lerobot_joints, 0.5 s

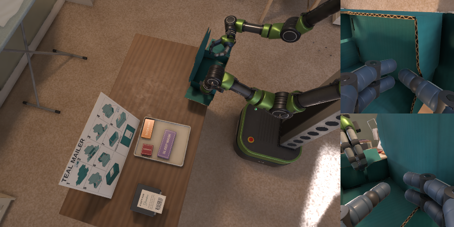R joints 12 17 59 84 -110 -13, 597 -91 85, 52 85 -2, 85 -52 -1, 16, tips 0 -17 146, 12 16 147, -12 16 147. L joints -4 18 92 -2 -100 -94, 595 103 75, 6 -62 -78, 21 77 -60, 3, tips 0 10 146, 12 -9 147, -12 -10 147. Torso joints 631. Base. Camera 602 767 1197, 11 -36 -93, -96 -27 -1
{"right_j1.pos": 11.9, "right_j2.pos": 17.3, "right_j3.pos": 59.2, "right_j4.pos": 84.4, "right_j5.pos": -109.9, "right_j6.pos": -13.2, "right_grip.pos": 13, "right_thumb_x.pos": 0.0, "right_thumb_y.pos": -17.2, "right_thumb_z.pos": 145.7, "right_index_x.pos": 11.5, "right_index_y.pos": 16.0, "right_index_z.pos": 146.6, "right_middle_x.pos": -11.5, "right_middle_y.pos": 16.3, "right_middle_z.pos": 146.8, "left_j1.pos": -3.8, "left_j2.pos": 18.4, "left_j3.pos": 91.8, "left_j4.pos": -1.7, "left_j5.pos": -100.1, "left_j6.pos": -93.8, "left_grip.pos": 2, "left_thumb_x.pos": 0.0, "left_thumb_y.pos": 10.2, "left_thumb_z.pos": 145.8, "left_index_x.pos": 11.5, "left_index_y.pos": -9.5, "left_index_z.pos": 146.7, "left_middle_x.pos": -11.5, "left_middle_y.pos": -9.6, "left_middle_z.pos": 146.6, "t1.pos": 630.7, "forward.pos": 0.0, "left.pos": 0.0, "turn_left.pos": 0.0}

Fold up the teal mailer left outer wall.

{"right_j1.pos": 11.6, "right_j2.pos": 17.1, "right_j3.pos": 59.9, "right_j4.pos": 79.9, "right_j5.pos": -108.3, "right_j6.pos": -18.8, "right_grip.pos": 15, "right_thumb_x.pos": 0.0, "right_thumb_y.pos": -17.8, "right_thumb_z.pos": 145.9, "right_index_x.pos": 11.5, "right_index_y.pos": 16.0, "right_index_z.pos": 146.5, "right_middle_x.pos": -11.5, "right_middle_y.pos": 23.9, "right_middle_z.pos": 148.2, "left_j1.pos": -3.7, "left_j2.pos": 18.4, "left_j3.pos": 91.4, "left_j4.pos": -1.5, "left_j5.pos": -99.9, "left_j6.pos": -93.7, "left_grip.pos": 5, "left_thumb_x.pos": 0.0, "left_thumb_y.pos": 13.4, "left_thumb_z.pos": 147.2, "left_index_x.pos": 11.5, "left_index_y.pos": -9.4, "left_index_z.pos": 146.7, "left_middle_x.pos": -11.5, "left_middle_y.pos": -9.5, "left_middle_z.pos": 146.7, "t1.pos": 630.0, "forward.pos": 0.1, "left.pos": 0.1, "turn_left.pos": 0.0}
